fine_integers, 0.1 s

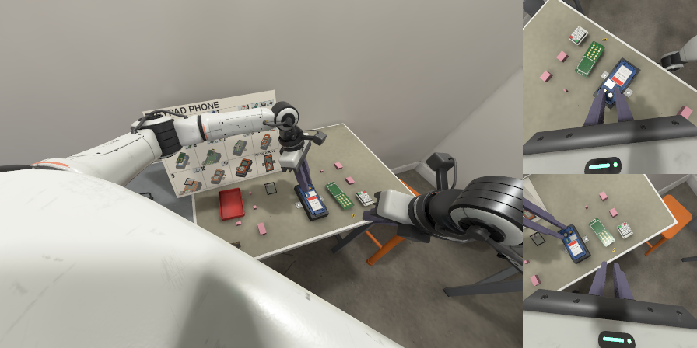R 438 -127 135, 36 12 -93, 14 -99 -8, 16. L 509 62 65, 1 -42 -91, -100 -2 0, 22. Base. Head 28 52. Camera 136 36 558, 54 29 -79, 48 -88 0
43807,-12660,13509,-29785,-1883,-5651,1602,50858,6204,6518,20063,-19632,4456,2162,0,0,0,4972,9075

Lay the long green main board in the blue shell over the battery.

46375,-11119,12008,-29237,-5163,-5580,5602,50102,8275,8439,20439,-20241,4599,2162,0,-1,-3,4968,9075
